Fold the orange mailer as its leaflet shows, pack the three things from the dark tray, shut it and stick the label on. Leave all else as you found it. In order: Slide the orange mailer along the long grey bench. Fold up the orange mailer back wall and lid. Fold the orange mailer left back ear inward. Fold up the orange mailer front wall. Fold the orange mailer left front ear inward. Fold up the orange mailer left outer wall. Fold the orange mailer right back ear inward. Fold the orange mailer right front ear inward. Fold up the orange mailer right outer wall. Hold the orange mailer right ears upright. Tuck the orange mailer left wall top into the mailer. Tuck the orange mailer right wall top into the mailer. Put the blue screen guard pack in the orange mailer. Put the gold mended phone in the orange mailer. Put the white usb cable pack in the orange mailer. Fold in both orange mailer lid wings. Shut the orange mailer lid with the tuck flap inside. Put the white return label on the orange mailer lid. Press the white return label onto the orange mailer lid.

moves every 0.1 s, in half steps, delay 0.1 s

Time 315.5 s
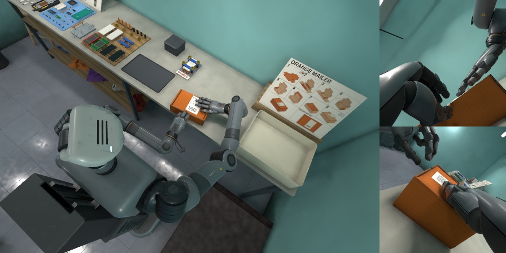C564 R551737392473594519414468539029t557603574i533643596m506653601r478643598e554679299 L515723374537550578479586454013t517469623i525439625m506439624r487460567e414710364

R507530495487504482500m500477519 L499530502496510503500i500505500
R498526495488502480500 L503534506496508503500t500496500i499506500m500505500e491494509
R489522496490502481500e516498479 L508538514497506501500t500496500i499506500m500505500
R480524498 L512532520t500496500m500505500
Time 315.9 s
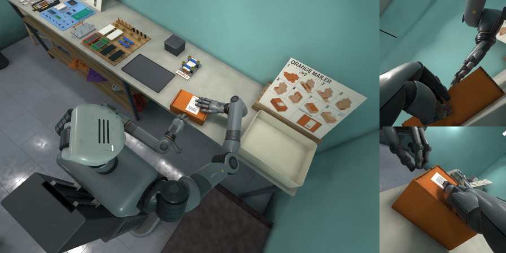C564 R550735392475595519414470540026t557603574i533640599m506650604r478642600e556680296 L516730374541552575475585454003t517465623i524446625m506445625r487460567e411710365

R473530504r500502498 L510524524t500496500
R466532509i499490508m500484513r500502497 L508514523t500496500
R464534512m500486511r500502497 L505506523t500498500
R478534506i499492507r500500499 L502502517t500496499i500503499m500502499r500500499
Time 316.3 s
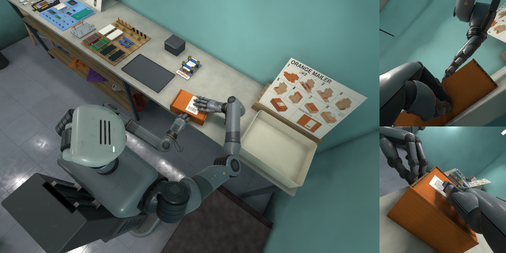C564 R546734393475595520414469542022t557603574i532636603m506647608r478643599e558680294 L518734377542552574474585455000t517461624i524449625m506449624r487460567e412709365

R500534496i499494506m500488510r500499500 Lr500500497
R518536487i499494505m500489509r500499500
R528534481i499495505m500489509r500504495 L504504509r500500497
R537532477i499496504m500489510 L505504507r500499498
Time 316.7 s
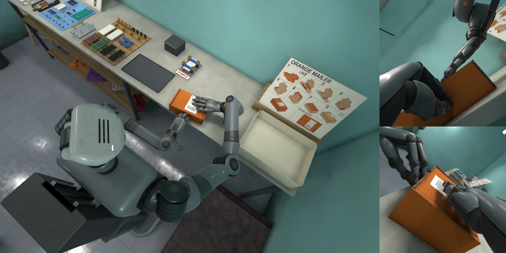C564 R546735393476595518414471541025t557603574i533639600m506650605r479641602e557680294 L517734378542552574475585454000t517461624i524450625m506452623r487460564e411709365

R544530474t501500500i499496504m500489510r499504494 L504504509499498502500r500499498
R546528475i499495505m500488511r500503495 L505504507
R544526478i499495505m500488512r500503495 L506504506499500502500
R540526476i499495505m500487512r500502496
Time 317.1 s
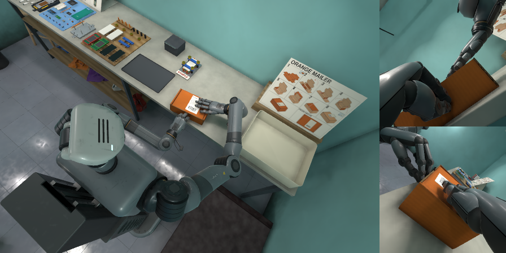C564 R552736389478596518413472541028t558603574i533642597m506653601r478643598e558680293 L518734378541553574474585454000t517461624i524450625m506451623r487459562e412709365

R536524472r500502496
R522524469m500487513r500501496
R506524464m500486514e518502467 L502502505
R495524463r500500498
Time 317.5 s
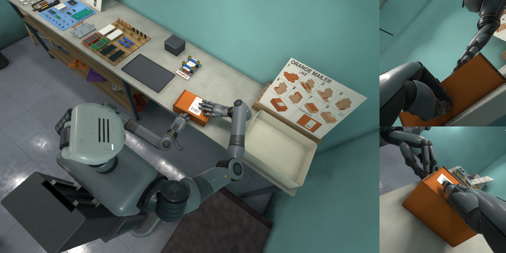C564 R556736385478596518413473542029t558603574i533643596m506654600r478645596e560680290 L518734378542553574474585454000t517461624i524450625m506451624r487459562e412709365

R490524465i499494507r500499501 L500502504i500500499
R487524466r500498504
R485524465
R480524473i499495506r500499501 Li500501500
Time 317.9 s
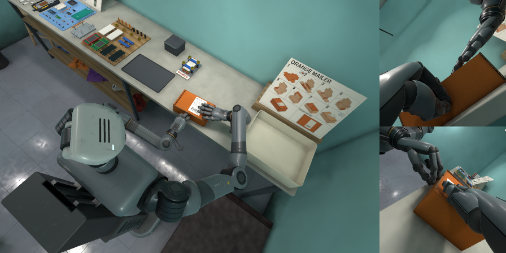C564 R554736378478596518414472543029t558603574i533643596m506654601r478644597e564681279 L518734378542553574474585454000t517461624i524449624m506451623r487459562e412709366

R475524487i499494506 L502502505500498500500
R469524499i499493506m500486513
R465524506i499493506r500501500
R462524511i499495504m500486512r500500501
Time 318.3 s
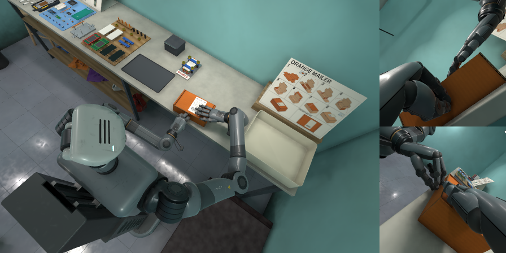C564 R550736377477596518414471543027t558603574i533641598m506652603r478643597e564682277 L518734378541553574474585454000t517461624i524450624m506451624r487459562e412709366

R463526514i499497504m500487511r500501500 L500502504
R465526515 Lt500497499
R467524514i499497504m500489511e498494517
R467524514i499497504m500489511
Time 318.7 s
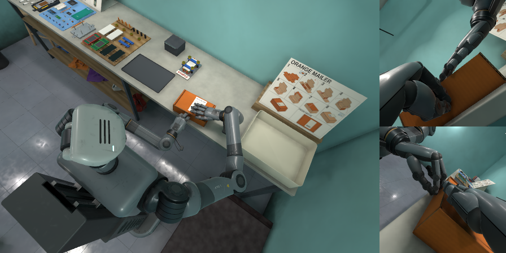C564 R543736380477595518414471541027t558603574i533642598m506651603r478645597e563683278 L518734378541553574474585454000t516461624i524449624m506450624r487459562e412709365

R470524513i499497503
R477522508
hold
L504502502
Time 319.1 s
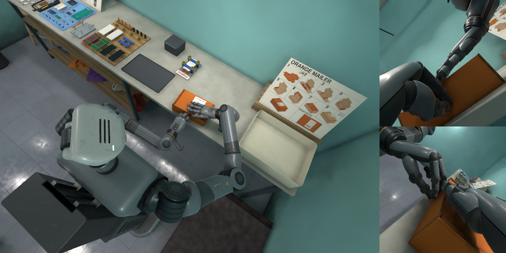C564 R538736382477596518414471541028t558603574i533642597m506652602r478645597e563683280 L518734379541553574474585454000t516461624i524449624m506450624r487459562e411709365

Rm500489511
hold
R501514498
R500486500i499497504
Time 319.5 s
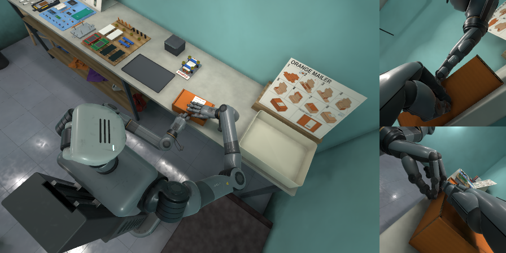C564 R538736382477596518413472541028t558603574i533642597m506652602r478645597e563683280 L518734379541553574474585454000t516461624i524449624m506450624r487459562e412709365

R511466506
R542468514494502490500i499500500
R573480521497504494500i500502497m500494505
R584492525499504497500i500503496m500505495
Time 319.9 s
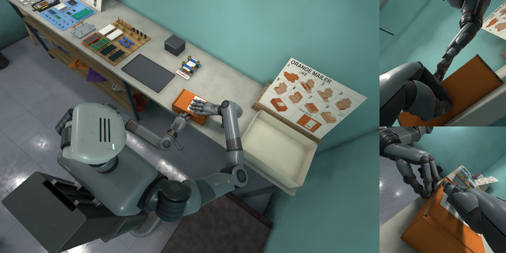C564 R546730385482597515413477543021t558603574i533640599m506641613r478645597e563679284 L518734379541553574474585454000t516461624i524449624m506450624r487459562e412709365

R581500526500504500500m500508492
R572510523500504500500m500509491 L499502502
R555520516498504499500m500507493 Lt501496499i500502499
R532528508
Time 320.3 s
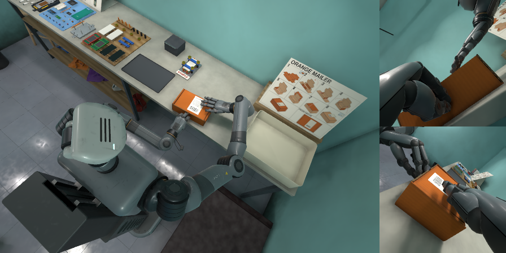C564 R561731389482597515414477545027t558603574i533642596m506650605r478645597e560676292 L518734379541553574474585454000t516461624i524449624m506450624r487459562e412709365

R512530502
R504528500
R503528499
hold
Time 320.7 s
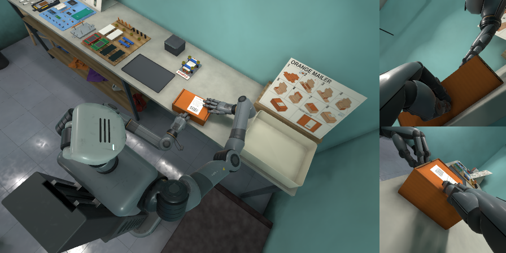C564 R564736390481597516414475546032t558603574i534646592m506657596r478645597e557676298 L518734379541553574474585454000t517460623i524449624m506450624r487459562e412709365

Ri500498503
Ri499496506
R500514500i499495507
R499504502i499495506m500494508
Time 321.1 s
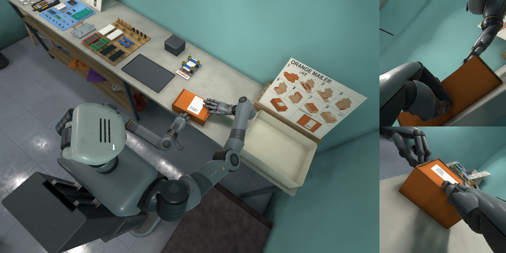C564 R564737390480596517415474546033t558603574i534646592m506658595r478645597e556676298 L518734379541553574474585454000t517460623i524449624m506450624r487459562e412709365

R499480502m500493508e514488483
R500452500i499496505m500492509e525480475
R500426500i500497504m500493507e526474473
R500412500i500500499m500500501e522468476 L497496494500502500500
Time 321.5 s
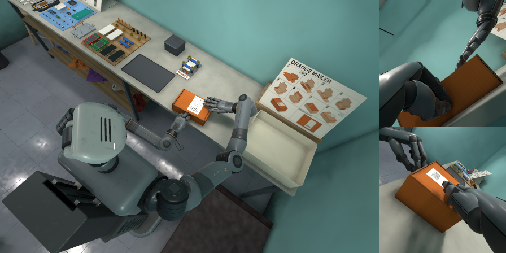C564 R563730390482597515414477546026t558603574i533642598m506650604r478645597e559674296 L518734379541553574474585454000t517460623i524449624m506450624r487459562e412709365

R498410499m500503497 L486486472500506500500
R498414499500500500500i500502498 L473478458500510500500t501497499i500502500
R498420499 L465474472t500499499i500499500m500498500r500500501e468488512
R500436500m500501499 L463476493500504500500t500502500i500497500m500495501r500501504
